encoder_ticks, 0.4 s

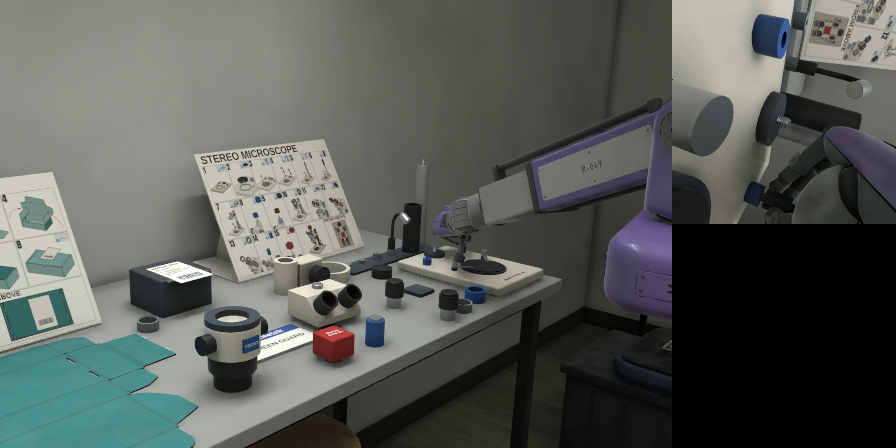R joints 32 66 144 -89 -24 28, 617 -488 58, -13 -87 -47, 99 -15 0, 11, tips 14 35 121, 23 62 123, 6 62 123, -8 28 65, -17 31 56. Torso joints 700. Base. Camera -48 1162 530, 51 -82 -24, -85 -53 3
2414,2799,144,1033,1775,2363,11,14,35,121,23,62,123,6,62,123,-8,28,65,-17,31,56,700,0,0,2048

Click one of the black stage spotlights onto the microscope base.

2415,2791,149,1019,1775,2379,0,17,58,110,22,51,120,5,47,116,-8,29,63,-16,31,57,699,0,0,2048
